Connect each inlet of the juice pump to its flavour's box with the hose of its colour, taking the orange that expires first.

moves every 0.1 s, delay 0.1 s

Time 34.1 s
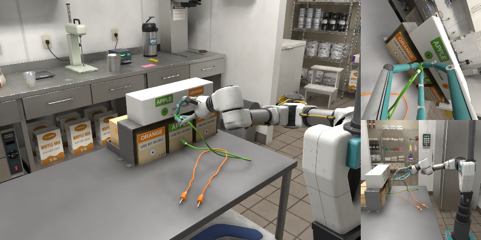C522 R493613546442546567551456574013t500489698i509505698m486509699e605612544

R493498506t499513495i491494497m520484490
Rt499514495
Rt499514495m523482488
Rt499515495
R500499499t499515495i491495497
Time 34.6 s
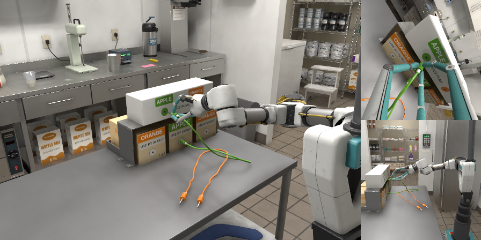C522 R490613549443546568551456573013t500488698i510505698m486509699e604611544

Rt499515495
Rt499515495
Rt499515495
R498500500t499515495
R496500501500501500500t499515495
R495501503501501500500t499515495
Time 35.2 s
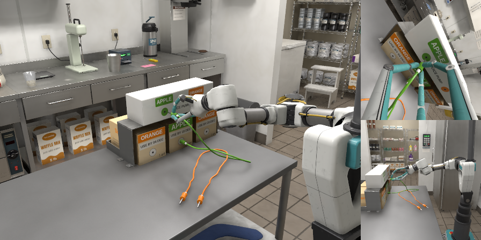C522 R490613550443546568551456573013t500488698i510505698m487509699e604612544

R494501503501501501500t499515494
R494501503501501501500t499515494m522482488
R494501503501501501500t499515495
R494501503
R495500503501501500500
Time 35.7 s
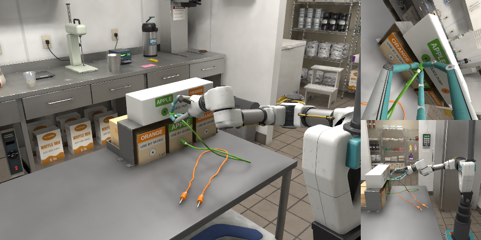C522 R488613552443545569553455572013t500488698i510505698m487509699e603612543

R496500503t499515494
R496499503t499515494i491496497
R496499503t499515494m522481488
R496498503t499515495
R496498503
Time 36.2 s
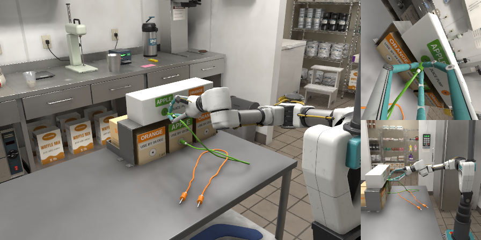C522 R487614553444544570554455571013t500488698i510505698m487509699e602612543

R496499503e501497501
R496499504e501496501
R495499504
R495499505t499516495i492496498
R494499505t499518494i489495497m525480487
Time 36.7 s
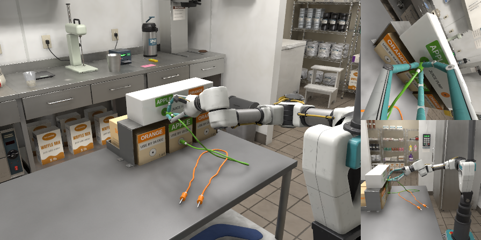C522 R485614555444544570554455571013t500488698i510505698m486508699e602611543

R494499506t499520492i486493495m528479485
R495499505t499522492i484491494m529478484
Rt499522492m528479485
Rt498521493
Rt498521492
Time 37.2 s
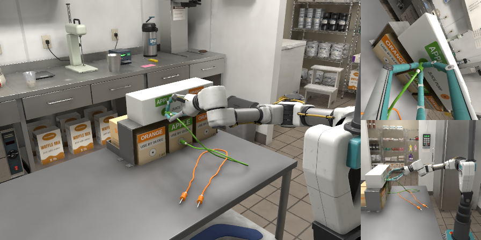C522 R484613556444544570554455572013t500488698i509505698m486508699e601611543

Rt498521492i485491494
Rt498521492
Rt498520493i487492495m528480486
R498500501t499510497i493496498m514490494
Rt500499500i500500501m500500501
R499500500i501501500m499500500
R500500499t500499500i502501500m499501500
